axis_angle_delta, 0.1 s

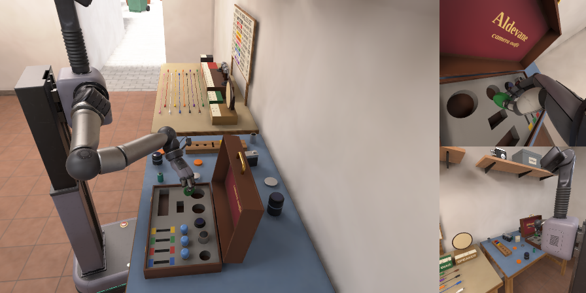R 347 -404 115, 7 -6 -100, 24 -97 8, 3, tips 13 31 104, 20 46 106, 5 47 105, -9 36 47. Base. Camera 153 -1141 803, 32 77 -56, 93 -36 4

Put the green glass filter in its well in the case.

position: -4.5 -4.9 -0.2; rotation: -0.24 0.01 -0.97 10.3; gripper: 0.0; thumb: 0.1 1.2 -0.4; index: -0.2 -0.8 -0.3; middle: 0.1 -0.5 -0.3; ring: 0.0 0.0 0.0
base: 0.0 0.0 0.0
